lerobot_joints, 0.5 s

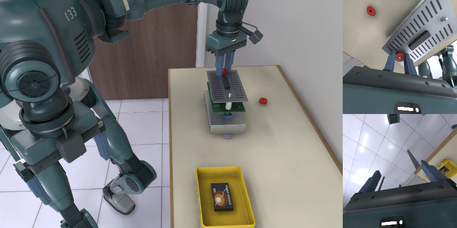R joints 109 42 -92 114 -73 94 -108, 391 -144 946, 0 0 -100, 0 100 0, 110. L joints 64 83 -53 120 93 -101 -158, 355 376 888, 0 0 -100, -25 -97 0, 23. Torso joints 277. Base. Camera 710 -232 1325, -52 54 -66, 74 67 -3
{"right_j1.pos": 108.6, "right_j2.pos": 42.4, "right_j3.pos": -92.3, "right_j4.pos": 114.1, "right_j5.pos": -73.2, "right_j6.pos": 93.6, "right_j7.pos": -108.0, "right_grip.pos": 100, "left_j1.pos": 63.5, "left_j2.pos": 82.6, "left_j3.pos": -52.8, "left_j4.pos": 119.6, "left_j5.pos": 92.7, "left_j6.pos": -100.9, "left_j7.pos": -158.0, "left_grip.pos": 21, "t1.pos": 276.8, "forward.pos": 0.0, "left.pos": 0.0, "turn_left.pos": 0.0}

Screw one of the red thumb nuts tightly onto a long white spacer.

{"right_j1.pos": 108.5, "right_j2.pos": 42.4, "right_j3.pos": -92.4, "right_j4.pos": 114.2, "right_j5.pos": -73.4, "right_j6.pos": 93.4, "right_j7.pos": -108.0, "right_grip.pos": 100, "left_j1.pos": 66.2, "left_j2.pos": 83.2, "left_j3.pos": -56.1, "left_j4.pos": 119.9, "left_j5.pos": 93.0, "left_j6.pos": -100.0, "left_j7.pos": -130.8, "left_grip.pos": 31, "t1.pos": 278.1, "forward.pos": 0.0, "left.pos": 0.0, "turn_left.pos": 0.0}
